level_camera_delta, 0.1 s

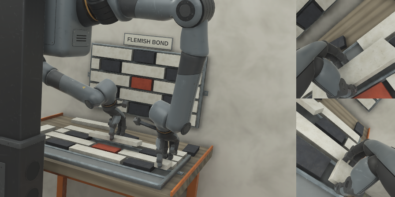R 97 440 1137, 0 100 0, 40 0 92, 48, tips 17 14 124, 27 79 125, 6 79 125, -14 43 56. L -94 438 1369, -4 99 -9, -40 -10 -91, 49, tips 16 -14 123, 26 -79 124, 6 -79 125, -14 -43 56. Base. Camera 489, 2 19 98, 100 -10 0

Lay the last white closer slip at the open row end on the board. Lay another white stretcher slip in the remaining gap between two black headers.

R499502500500500500485t502522496i499490499m500489497r500500500 L500501500500500500485t502479496i499510499m500511498r500501500 B500500500
